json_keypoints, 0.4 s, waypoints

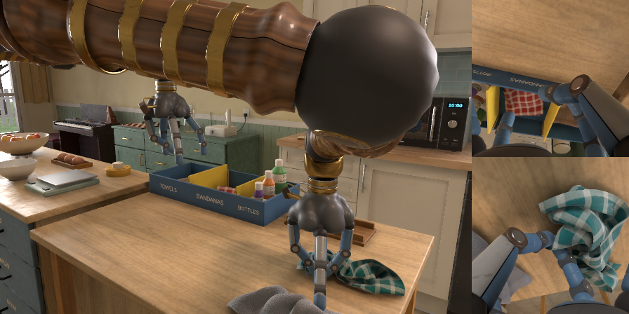R 568 -486 32, 0 0 -100, 44 -90 0, 0, tips 0 -5 176, 146 0 158, 0 14 178, -146 0 158. L 593 11 220, 0 0 -100, -87 49 0, 75, tips 0 -10 164, 125 0 171, 0 -105 179, -52 0 179. Base. Camera -69 -758 437, 77 60 -23, 62 -79 0
{"right": {"points": [567.9, -485.9, 151.6, 563.7, -477.3, 31.6, 572.4, -495.3, 31.6], "thumb": [0.0, -5.3, 175.8], "index": [145.7, -0.1, 157.6], "middle": [0.1, 13.7, 178.2], "ring": [-145.9, -0.2, 157.6]}, "left": {"points": [593.4, 11.4, 339.9, 552.1, 34.5, 219.9, 634.8, -11.9, 220.0], "thumb": [0.0, -10.3, 163.9], "index": [124.9, -0.2, 170.8], "middle": [0.4, -104.7, 179.1], "ring": [-52.0, -0.2, 178.7]}, "base": [0.0, 0.0, 0.000]}

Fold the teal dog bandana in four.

{"right": {"points": [563.8, -487.9, 168.1, 559.6, -479.1, 48.1, 568.3, -497.1, 48.2], "thumb": [0.0, 1.1, 171.7], "index": [145.7, -0.1, 157.3], "middle": [0.1, 0.9, 171.2], "ring": [-145.7, -0.2, 157.7]}, "left": {"points": [593.4, 11.4, 339.9, 552.2, 34.6, 219.8, 634.9, -11.9, 219.9], "thumb": [0.0, -10.8, 163.7], "index": [124.3, -0.2, 171.4], "middle": [0.4, -104.6, 179.2], "ring": [-52.8, -0.3, 178.8]}, "base": [0.0, -0.1, 0.000]}
